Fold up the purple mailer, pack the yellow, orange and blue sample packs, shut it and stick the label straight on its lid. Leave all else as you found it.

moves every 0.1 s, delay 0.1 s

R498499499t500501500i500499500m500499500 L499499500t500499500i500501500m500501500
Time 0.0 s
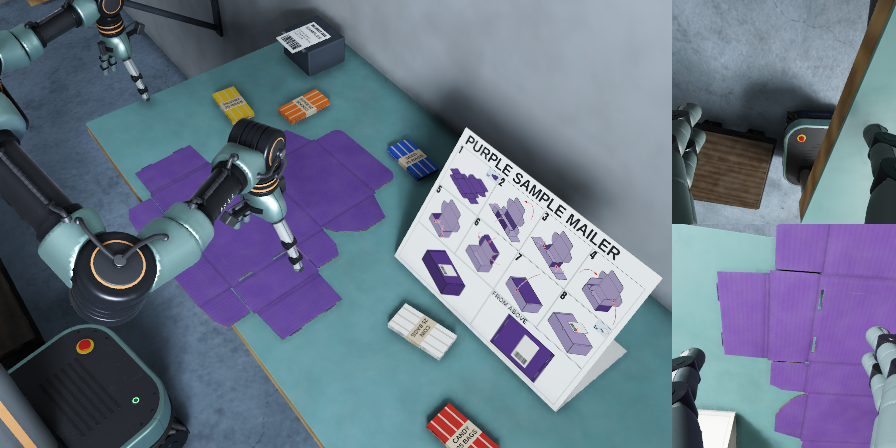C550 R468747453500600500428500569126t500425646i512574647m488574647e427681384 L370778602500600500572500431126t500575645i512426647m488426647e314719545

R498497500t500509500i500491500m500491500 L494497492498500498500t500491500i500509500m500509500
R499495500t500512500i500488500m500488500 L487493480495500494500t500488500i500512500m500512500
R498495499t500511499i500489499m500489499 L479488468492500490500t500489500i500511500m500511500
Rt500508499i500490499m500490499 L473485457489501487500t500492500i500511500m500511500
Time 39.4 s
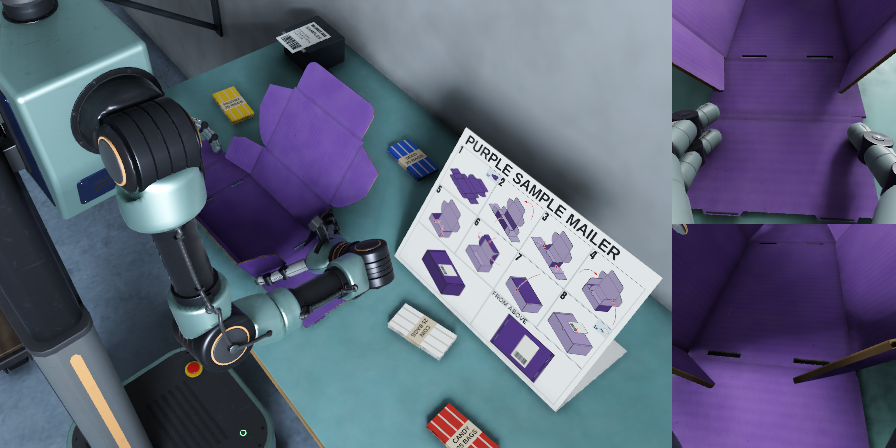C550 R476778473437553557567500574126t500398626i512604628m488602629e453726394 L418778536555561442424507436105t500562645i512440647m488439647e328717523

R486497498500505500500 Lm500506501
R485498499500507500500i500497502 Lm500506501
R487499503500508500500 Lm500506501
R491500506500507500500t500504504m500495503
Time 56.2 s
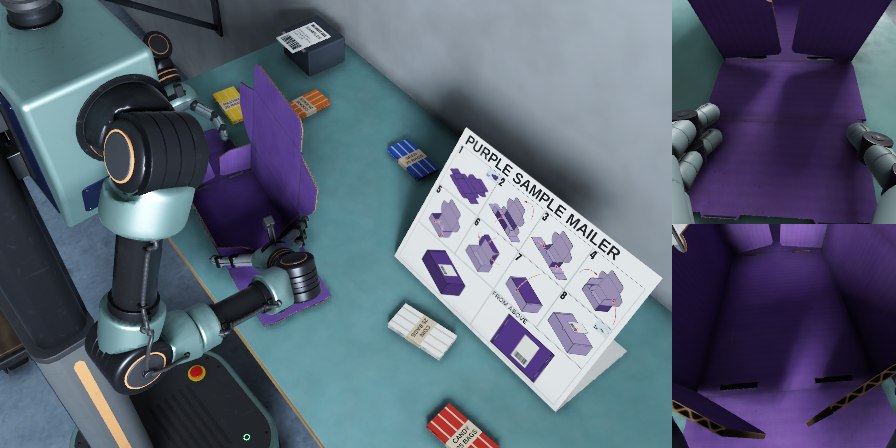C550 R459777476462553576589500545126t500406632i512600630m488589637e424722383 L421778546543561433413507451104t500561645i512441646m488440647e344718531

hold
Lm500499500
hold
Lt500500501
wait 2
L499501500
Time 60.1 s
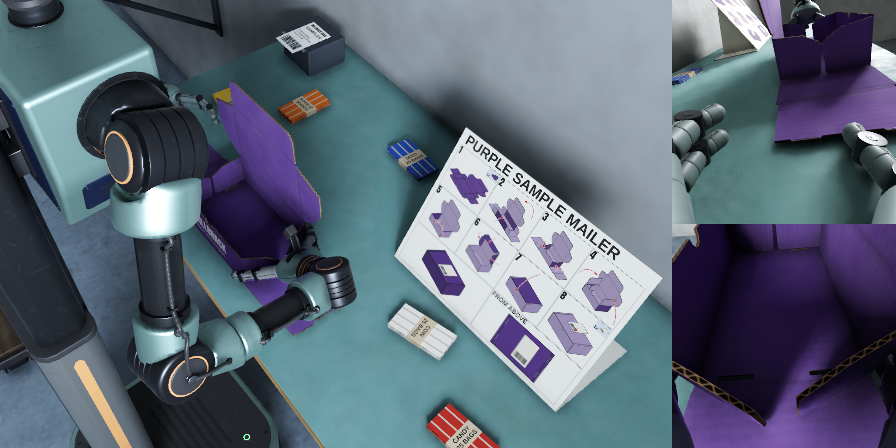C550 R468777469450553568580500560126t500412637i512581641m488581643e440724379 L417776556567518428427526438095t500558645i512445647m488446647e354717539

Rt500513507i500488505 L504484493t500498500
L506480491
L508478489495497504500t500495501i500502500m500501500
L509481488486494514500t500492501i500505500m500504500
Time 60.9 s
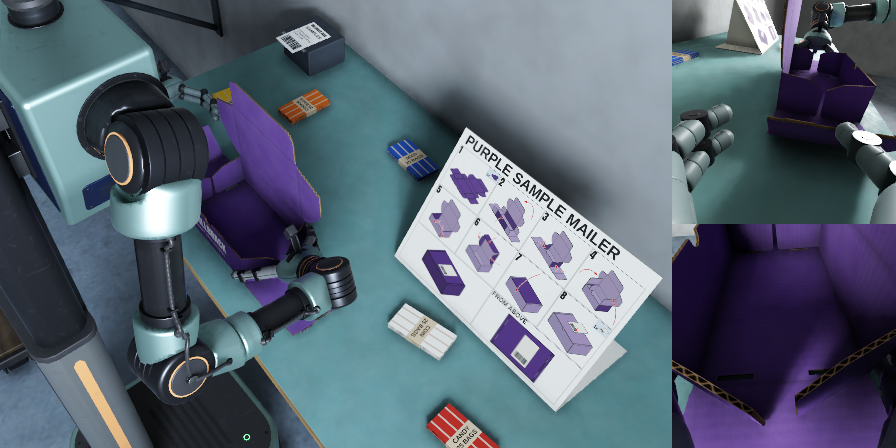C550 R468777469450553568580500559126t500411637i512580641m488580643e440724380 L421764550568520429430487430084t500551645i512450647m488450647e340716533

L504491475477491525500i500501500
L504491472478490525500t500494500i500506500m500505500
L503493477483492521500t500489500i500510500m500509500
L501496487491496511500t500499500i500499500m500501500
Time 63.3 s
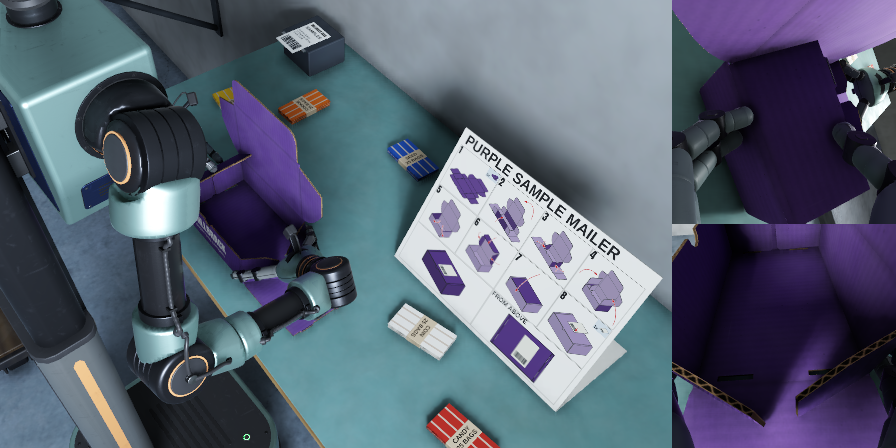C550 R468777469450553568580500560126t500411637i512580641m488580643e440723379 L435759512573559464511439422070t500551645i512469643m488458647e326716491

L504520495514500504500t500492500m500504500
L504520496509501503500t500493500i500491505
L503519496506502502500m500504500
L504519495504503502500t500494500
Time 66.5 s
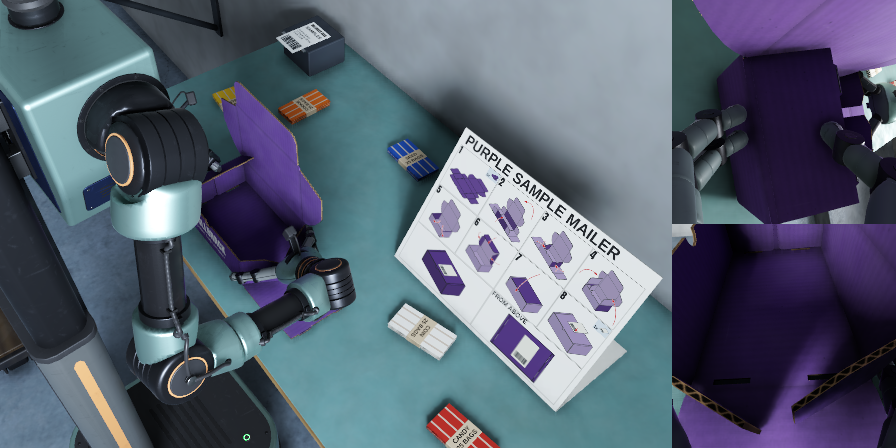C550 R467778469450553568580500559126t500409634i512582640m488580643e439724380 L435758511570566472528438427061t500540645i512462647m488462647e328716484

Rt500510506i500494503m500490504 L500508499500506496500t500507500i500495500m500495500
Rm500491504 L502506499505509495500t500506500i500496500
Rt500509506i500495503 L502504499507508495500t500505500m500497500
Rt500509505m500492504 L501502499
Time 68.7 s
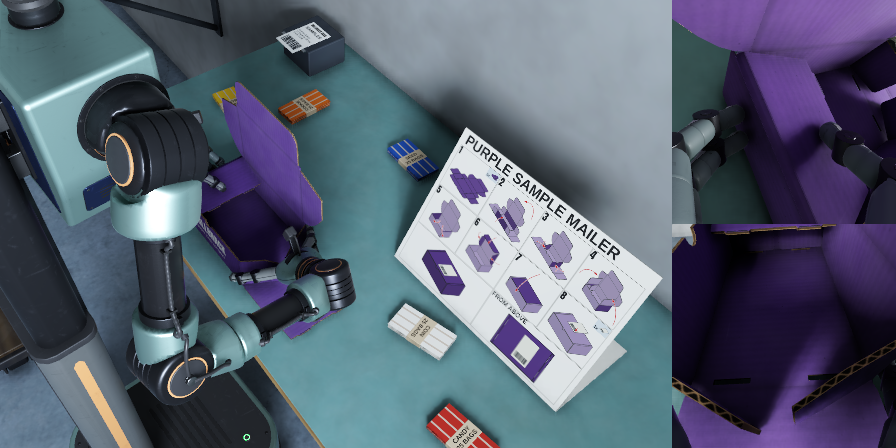C550 R467778469450553568581500559126t500408634i512585639m488581642e439724380 L438767511571567481513461409060t500538645i512461646m488462646e335716472

Rt500515508i500487506m500486506 L500501500502501500500t500500501
Rt500526512i500478509m500476508 L500502500504501499500t500500501m500502501
Rt500527512i500477508m500475508 L500503501505500499500t500495500i500503500m500504500
Ri500479507 L500504501505500499500t500494499i500504499
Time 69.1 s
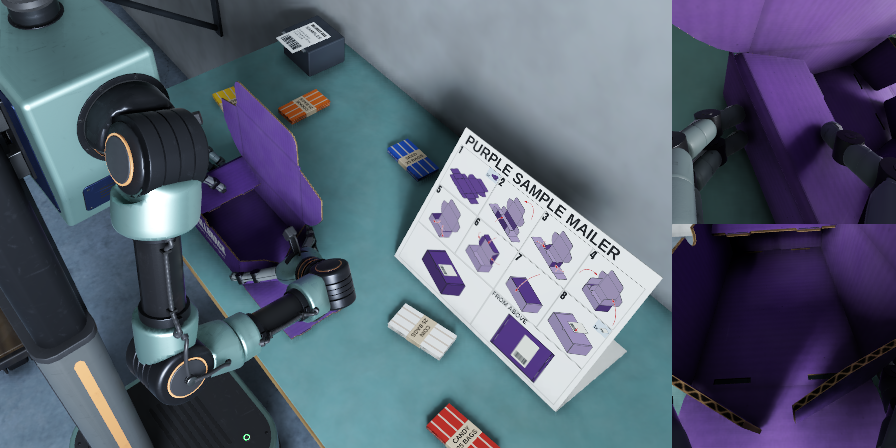C550 R467778469450553568581500559126t500410635i512581641m488580643e439724380 L438768511572567483512464407060t500539646i512461647m488463647e335716471

Rt500525511i500482507m500477507 L499504501504501500500m500503499
Ri500484506m500478507 L499504502503500500500
L499503502503500499500
Rt500524511m500479507 L499503502503500499500
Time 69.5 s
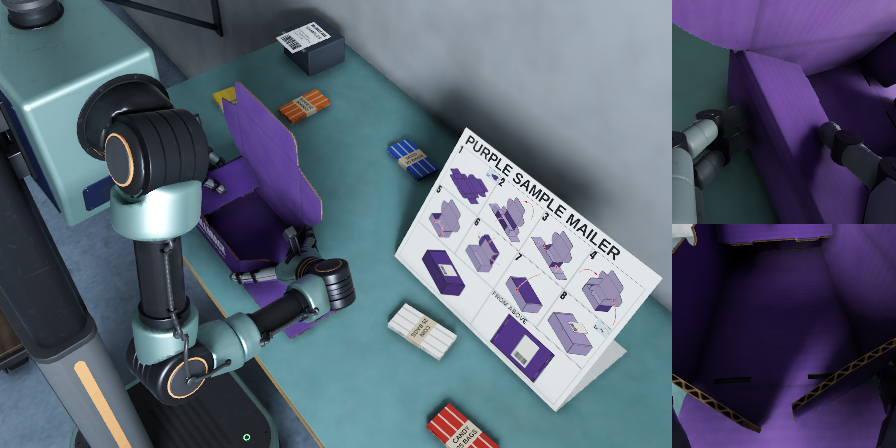C550 R467778469450553569581500559126t500410635i512580641m488579643e439724380 L437769511572568486511469406055t500537645i512463646m488466646e336715469

hold
L499502501502499500500t500492499i500505500m500503500
Rt500522510i500485506m500480507 L499502502502499500500t500491499m500504500
Ri500486506 L499502502502499500500t500491499i500505500m500505500
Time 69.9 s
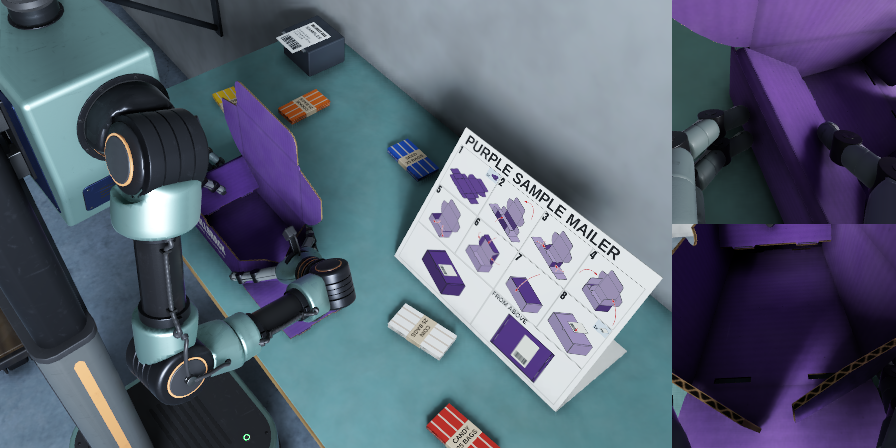C550 R467778469450553568581500559126t500410635i512580641m488580643e439724380 L437770511573567489511472405052t500535645i512465646m488468646e336714468

Lt500490499i500507500m500505500
Rt500521510m500481507 L499501502t500489498i500507499m500505499
L499501502501500499500t500488498i500509499m500506499
L499502502502499499500t500488498i500510499m500507499
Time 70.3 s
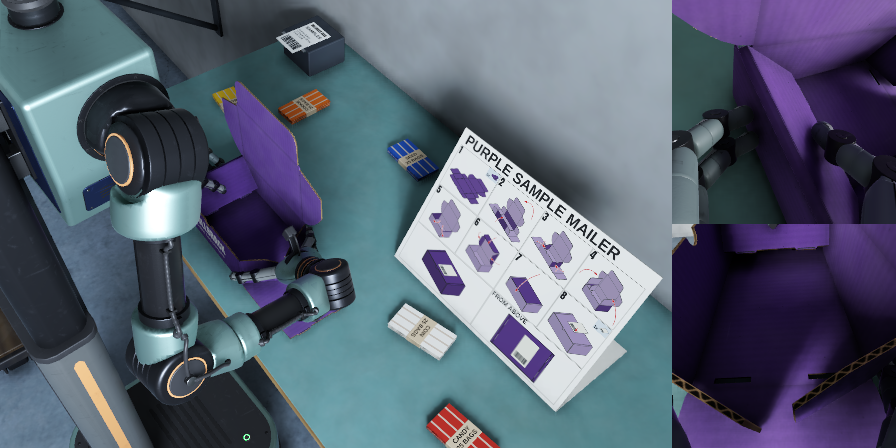C550 R467778469450553568581500559126t500410635i512581641m488580643e439724380 L437770512573567490512473404041t500529645i512469646m488473646e335714467

Lt500489498i500511499m500507499
Lt500488497i500511498m500508498
L499500501t500488497i500513497m500509498
L499500501500500500500t500488497i500514497m500510498
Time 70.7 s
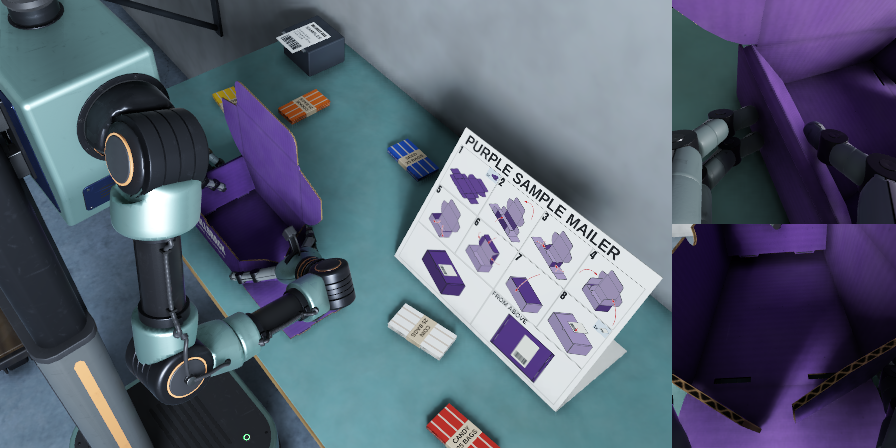C550 R467778469450553568581500559126t500409635i512581641m488580643e439724380 L437771513574567492513475404032t500523644i512472646m488477645e335714466

L499500500500499501500t500489497i500514497m500510498
L500500500500498501500t500489497i500515497m500511498
L500500500499498501500t500488496i500516496m500511497
L500500500498498501500t500488496i500516496m500512497
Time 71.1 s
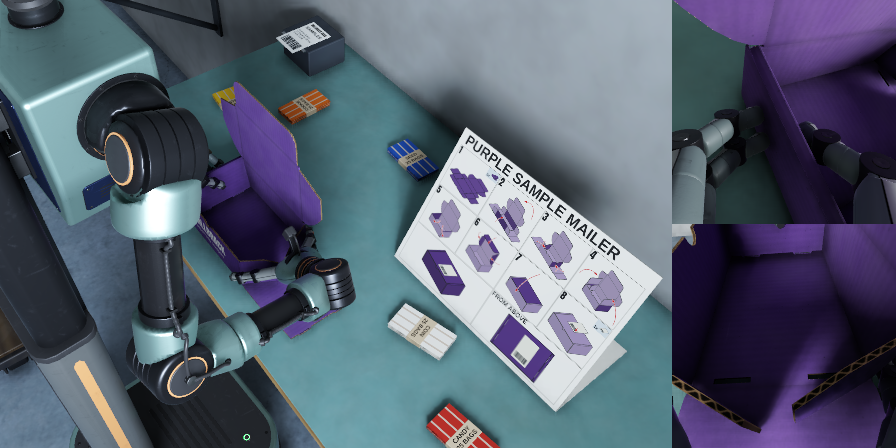C550 R467778469450553568580500559126t500409635i512581641m488580643e439724380 L436771513573568494515475404021t500517643i512477646m488482645e335713466

L500500499497498501500t500488496i500517495m500513496
L500500499497497501500
Rt500523510i500484506m500480506 L500500499497497501500t500494498i500514496m500511497
L500500499497497501500t500496499i500512496m500509497
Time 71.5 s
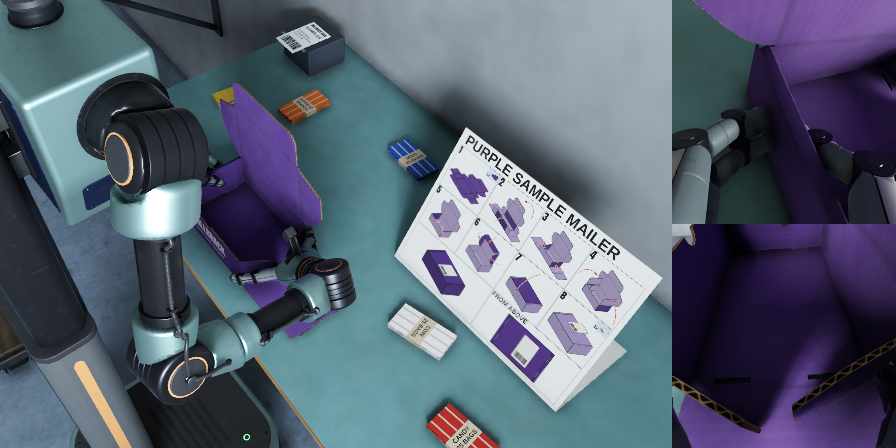C550 R467778469449553568580500560126t500409635i512581641m488580644e439724380 L436771514572569495520472406010t500511642i512482645m488485645e336713465

Rt500524511 L500500499496497501500t500497499
Rt500528512i500481507m500477507 L501500500496497501500t500496498i500510497
Rt500532513i500479508m500474508 L500500500496497501500t500492496i500512496m500511496
L500499500496497501500t500489495i500512495m500512495
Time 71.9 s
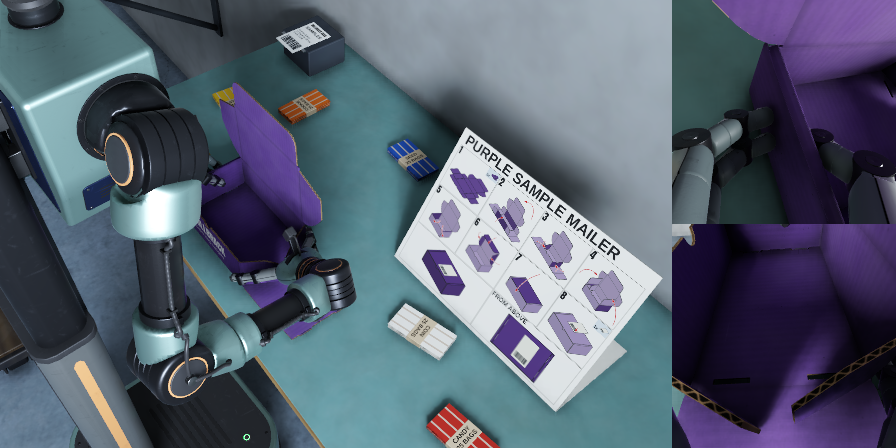C550 R467778469449553568580500560126t500409635i512580641m488579643e439724380 L436771514571570496525469408010t500512643i512484645m488486644e336713465

Rt500531512 L500499500496497501500t500486493i500515494m500515494
L500499500495497501500t500483492i500517494m500518493
Rt500528512i500481507m500476508 L500499500496498500500t500482492
L500499500498499500500t500481491i500517494m500519492
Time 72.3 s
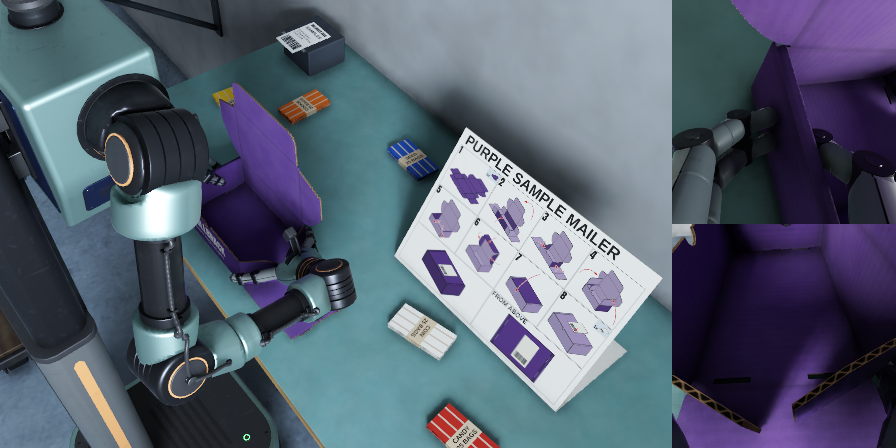C550 R467778469449553568580500560126t500410635i512580641m488579643e439724380 L436771514570571495530464412008t500512643i512486644m488487645e337714465

Rt500527511i500482506m500477507 L500502500499500499500t500480490i500517493m500520491
Rt500526511i500484506m500479507 L500505501499501498500t500479489i500519492m500522490
Rt500524511i500485506m500480507 L500507501
Rt500525511m500479507 L500509500t500477487
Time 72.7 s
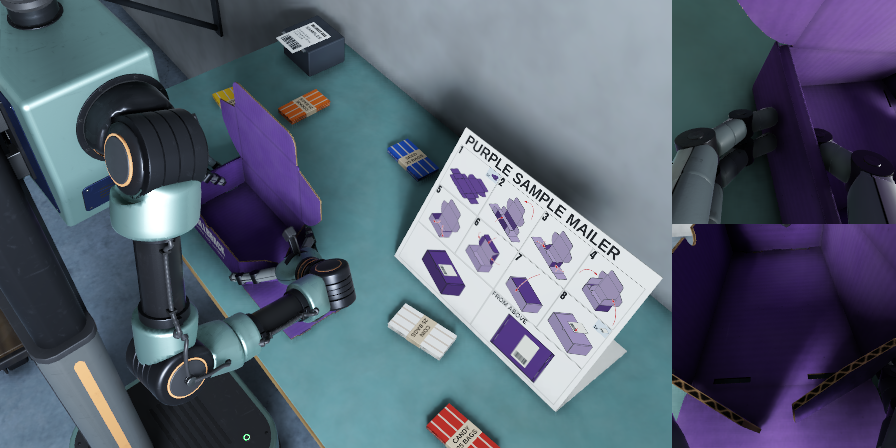C550 R467778469449553568580500560126t500410635i512580641m488579644e439724380 L436772515572570496530464412007t500512643i512488645m488488644e336714466

L500509500t500475486
Rt500524511m500479507 L500509499498501500500t500474485i500519492m500519492
Rt500525511i500484507
hold
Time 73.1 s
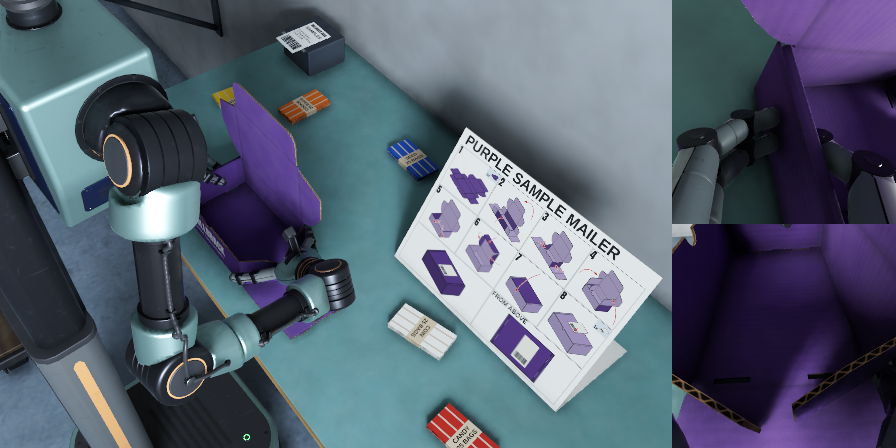C550 R467778469450553568580500559126t500409635i512580641m488579644e439724380 L436772515572569497530464412007t500513644i512489644m488489644e336714467

Rt500522510i500486506m500482506 Li500517492m500518492
Rt500509505i500494503m500493503 Lt500480490i500513495m500514495
Rt500499500i500499500m500501500 Lt500483492i500510496m500511496
Rt500498499i500501499m500502499 Lt500486494i500507497m500508497
Rt500498498i500502498m500503498 Lt500488495i500506498m500507498
Rt500497497i500504497m500503497 Lt500489496i500505499m500506499
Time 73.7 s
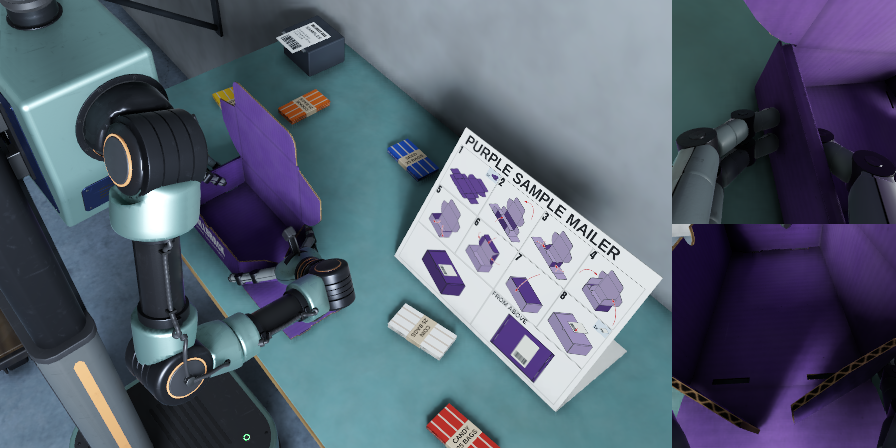C550 R467778469450553568581500559126t500406633i512583640m488582643e439724380 L436772515572569497530464412007t500514644i512489644m488489644e336714467

Ri500503498 Lt500490496i500504499m500505499
Li500503499m500504499
Rt500500501i500505498m500510493 Lt500491497i500503500
Rt500502502i500506497 L500506498m500504500
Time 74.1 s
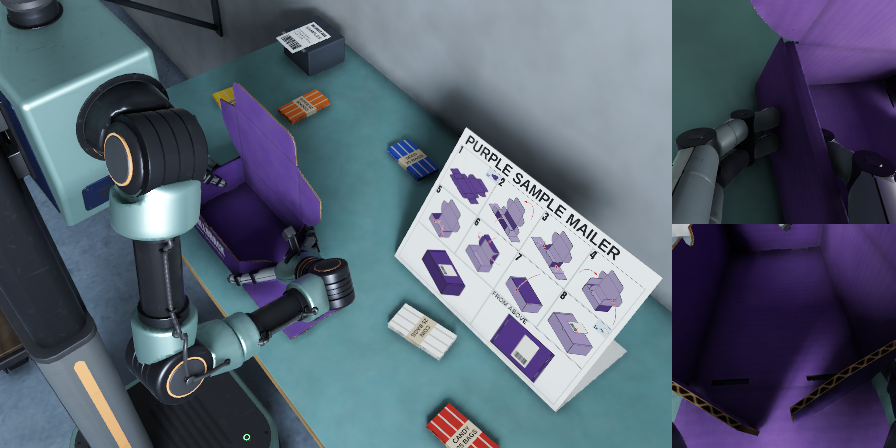C550 R467778469450553568581500559126t500404630i512586638m488584640e439724380 L436773515572569496530464412008t500514644i512489644m488489644e336714467

Ri500506497 L500508498i500502500
L500509498t500492497i500503499
L500510498498502499500m500505499
Rt500501501
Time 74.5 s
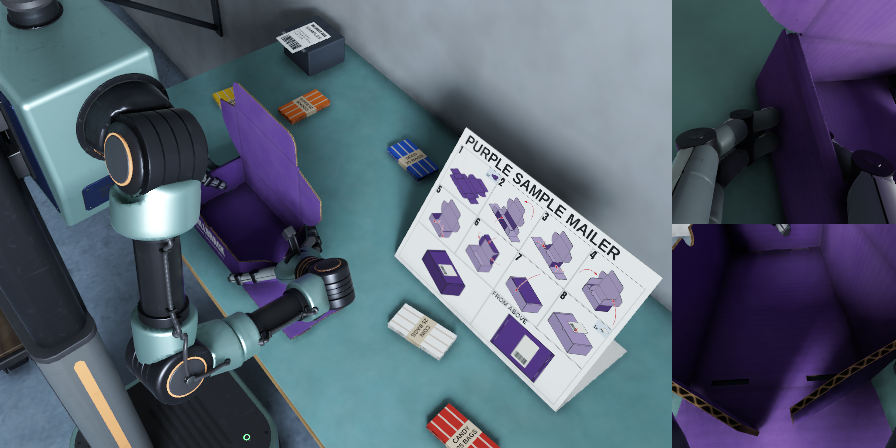C550 R467778469450553568581500559126t500405632i512592635m488593634e439724380 L436775515572569495530463412008t500513644i512488644m488488645e336714467

hold
hold
L501509498
Rt500502502 L501512498498502499500
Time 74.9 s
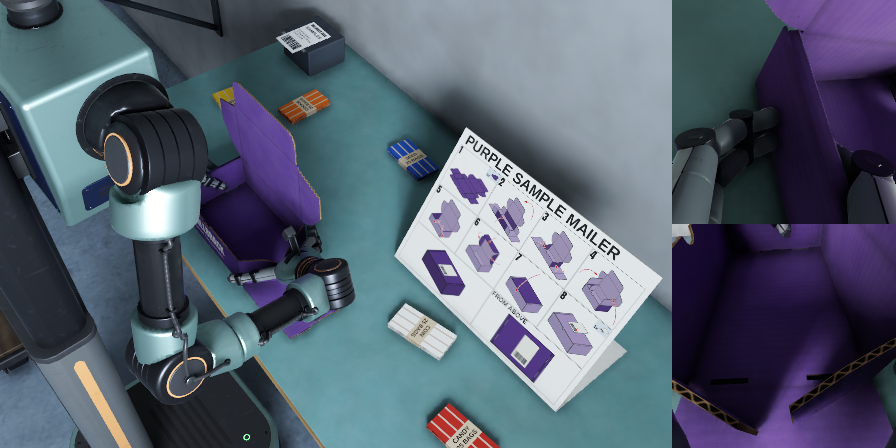C550 R467778469450553568580500559126t500405632i512593635m488593634e439724380 L436775515572569494529462412009t500513644i512488644m488488645e335714469

L501514498497503499500
Rt500502501 L502515497
L502514497
L502511496499502499500
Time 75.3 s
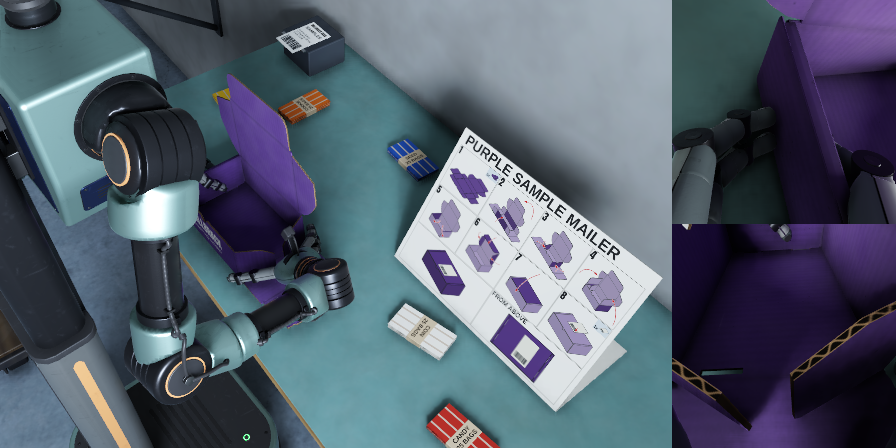C550 R467778469450553568580500559126t500406632i512593635m488593634e439724380 L436777515572568492528460413009t500512643i512486645m488487645e335715471

hold
L502511497t500494498i500505499m500505499
hold
L502513496
L502514496
hold
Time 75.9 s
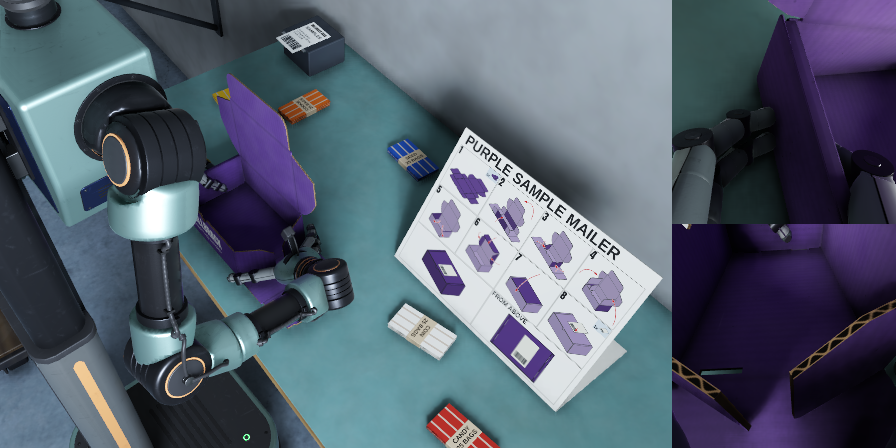C550 R467778469450553568581500559126t500406632i512593635m488593634e439724380 L436777515572569492529460413009t500512643i512485645m488487645e336716470

L502512497499503498500
Rm500502499 L501505498
L500499499t500496499i500504499m500504499
L500498499t500499500i500502500m500502500
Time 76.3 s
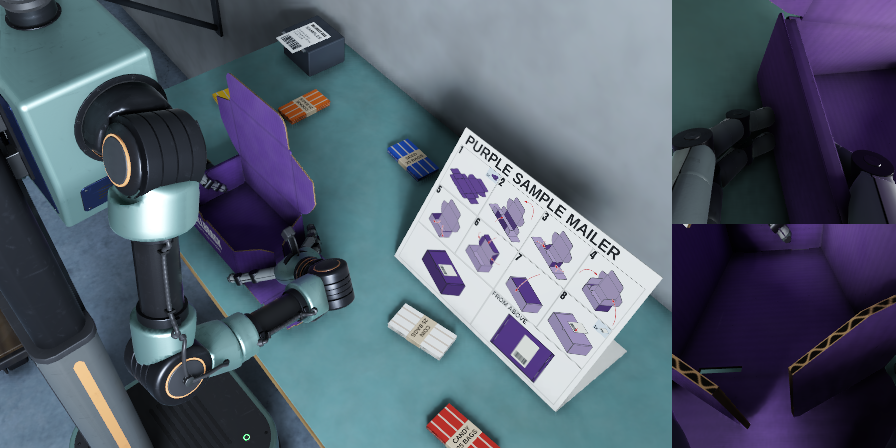C550 R467778469450553568581500559126t500406632i512593635m488593634e439724380 L436777515572569492528460413009t500512643i512485645m488486646e336716471

Lt500501500i500500499m500500499
L500499499t500502500i500499500m500499500
Lt500503499i500498499m500498499
Rt500502502 Lt500504500i500497500m500497500
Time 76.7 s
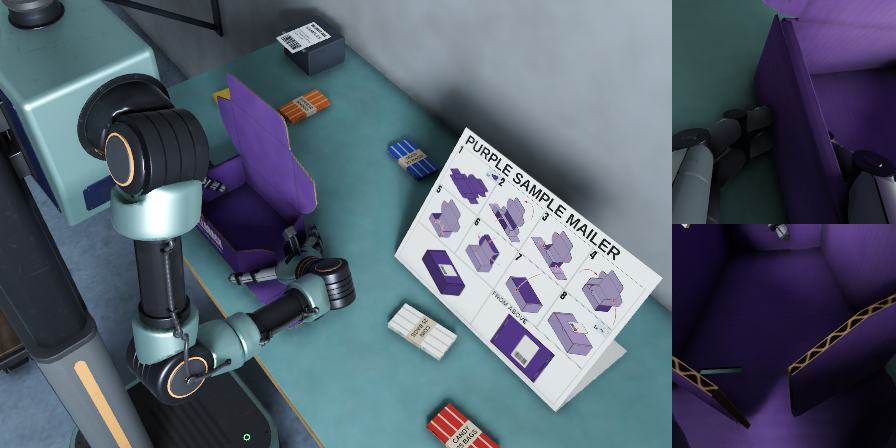C550 R467778469450553568580500559126t500405632i512593635m488594633e439724380 L436776514572568491527460412013t500513644i512482645m488484646e335715471

Rm500499501 Lt500504500m500498499
Lm500498500
L500500501t500506501i500496500m500495500
Rt500500499 L500499503t500508502i500494501m500494501
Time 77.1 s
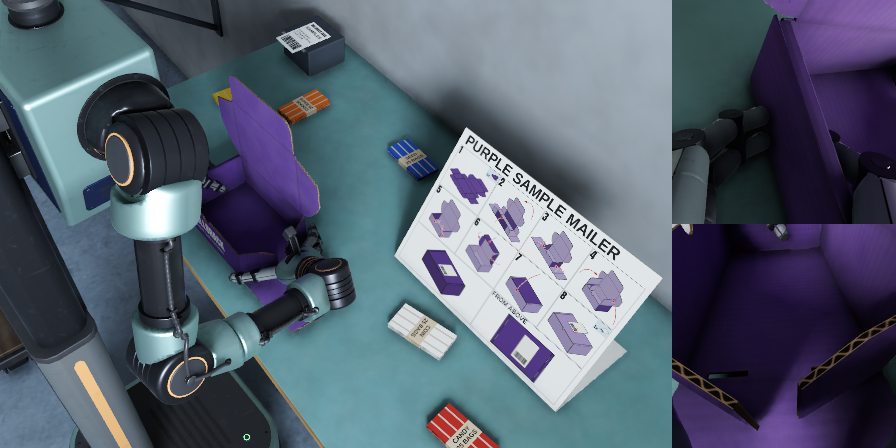C550 R467778469450553568580500559126t500407634i512593635m488594634e439724380 L436776514573568490526459412020t500518643i512480645m488481645e334715471

Rt500499499 L499495505t500510502i500494501
L499483503t500509502i500497501
L500471500t500504500m500498500
Rt500499499 L499463498497502501500t500500499
